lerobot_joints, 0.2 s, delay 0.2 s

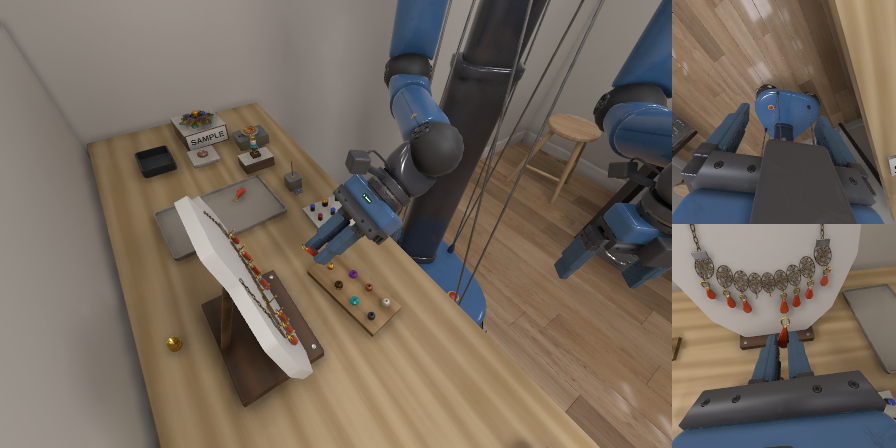R joints -5 -8 109 -46 -74 -126, 486 -336 130, 45 -66 -60, -76 -64 12, 16. L joints -18 8 106 0 -114 18, 451 97 122, 0 0 -100, 0 -100 0, 94. Torso joints 802. Base. Camera 773 -291 509, -67 -6 -74, -13 99 4
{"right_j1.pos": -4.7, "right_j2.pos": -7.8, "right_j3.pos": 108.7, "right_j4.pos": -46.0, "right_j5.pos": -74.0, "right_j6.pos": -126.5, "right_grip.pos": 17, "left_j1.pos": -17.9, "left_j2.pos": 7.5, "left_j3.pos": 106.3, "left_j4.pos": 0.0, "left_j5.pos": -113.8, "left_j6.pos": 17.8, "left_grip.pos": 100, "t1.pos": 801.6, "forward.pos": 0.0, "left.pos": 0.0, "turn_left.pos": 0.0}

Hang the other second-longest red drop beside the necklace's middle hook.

{"right_j1.pos": -2.3, "right_j2.pos": -4.4, "right_j3.pos": 99.7, "right_j4.pos": -46.9, "right_j5.pos": -61.9, "right_j6.pos": -134.0, "right_grip.pos": 0, "left_j1.pos": -17.8, "left_j2.pos": 7.4, "left_j3.pos": 106.4, "left_j4.pos": 0.0, "left_j5.pos": -113.8, "left_j6.pos": 17.8, "left_grip.pos": 100, "t1.pos": 801.6, "forward.pos": 0.1, "left.pos": 0.1, "turn_left.pos": 0.0}
